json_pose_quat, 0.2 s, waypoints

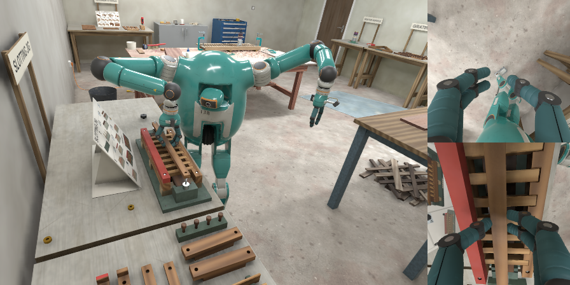R 342 -218 132, 2 -8 -100, -32 94 -8, 19, tips 0 -18 145, 12 18 146, -12 18 146. L 259 469 213, 0 0 -100, 76 -65 0, 25, tips 0 22 146, 12 -21 147, -12 -21 146. Base. Camera 1322 -159 721, -85 12 -51, 10 99 8
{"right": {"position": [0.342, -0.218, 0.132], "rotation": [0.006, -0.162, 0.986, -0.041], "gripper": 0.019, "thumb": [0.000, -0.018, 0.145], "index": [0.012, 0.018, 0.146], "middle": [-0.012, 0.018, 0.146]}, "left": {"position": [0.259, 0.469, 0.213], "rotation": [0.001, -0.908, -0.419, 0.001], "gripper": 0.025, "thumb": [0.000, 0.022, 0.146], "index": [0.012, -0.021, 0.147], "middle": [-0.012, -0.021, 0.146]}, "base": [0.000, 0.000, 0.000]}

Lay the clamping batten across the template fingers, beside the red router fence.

{"right": {"position": [0.341, -0.218, 0.116], "gripper": 0.004, "thumb": [0.000, -0.001, 0.138], "index": [0.012, 0.002, 0.140], "middle": [-0.012, 0.005, 0.142]}, "left": {"position": [0.259, 0.470, 0.213], "thumb": [0.000, 0.022, 0.145], "middle": [-0.012, -0.020, 0.146]}}
